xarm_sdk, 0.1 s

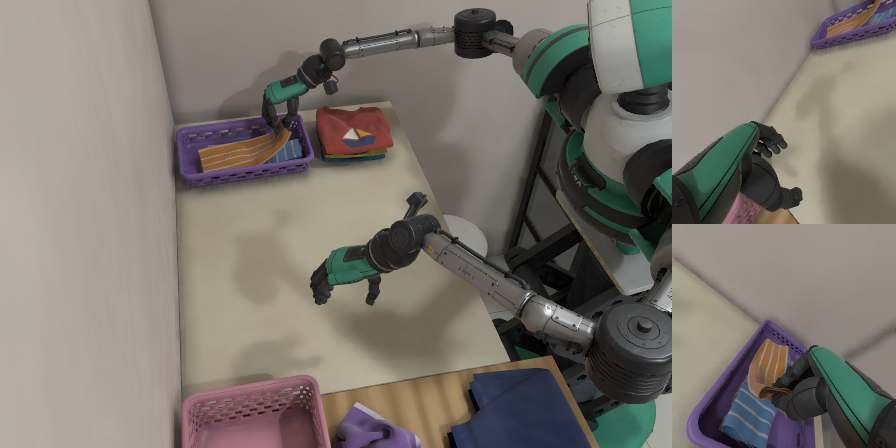R 615 -513 856, 20 0 -98, 98 0 20, 0, tips 16 34 125, 24 47 124, 3 48 126, -13 47 122, -28 49 110. L 566 69 904, 0 0 -100, -86 51 0, 60, tips 15 -9 124, 21 -85 125, 4 -84 126, -12 -85 122, -27 -87 109. Base. Camera 737 775 1772, -15 -70 -69, -98 20 0
right.set_servo_cartesian([615.4, -512.7, 855.9, 168.5, 0.1, 89.9])
right.set_gripper_position(0)
right.move_thumb(16.2, 33.7, 124.8)
right.move_index(23.9, 46.6, 124.4)
right.move_middle(2.8, 48.0, 126.0)
right.move_ring(-12.7, 47.0, 122.1)
right.move_little(-27.8, 49.5, 109.6)
left.set_servo_cartesian([566.5, 68.7, 904.4, -179.9, -0.2, -120.5])
left.set_gripper_position(534)
left.move_thumb(14.8, -9.2, 124.5)
left.move_index(20.9, -84.8, 125.3)
left.move_middle(3.9, -84.2, 125.6)
left.move_ring(-12.4, -84.7, 121.5)
left.move_little(-27.5, -87.1, 109.0)
base.move(0.0, 0.0, 0.0)

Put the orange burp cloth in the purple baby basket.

right.set_servo_cartesian([614.5, -512.5, 854.9, 169.0, 0.0, 89.9])
right.move_thumb(17.4, 58.8, 115.6)
right.move_index(19.0, 35.5, 119.3)
right.move_middle(4.5, 40.7, 122.0)
right.move_ring(-12.6, 47.7, 122.0)
right.move_little(-27.7, 49.4, 109.6)
left.set_servo_cartesian([566.4, 68.7, 904.5, -179.9, -0.2, -120.5])
left.set_gripper_position(532)
left.move_thumb(14.8, -9.5, 124.5)
left.move_index(20.9, -85.4, 125.3)
left.move_middle(3.9, -84.0, 125.6)
left.move_ring(-12.4, -85.2, 121.5)
left.move_little(-28.1, -87.4, 109.5)
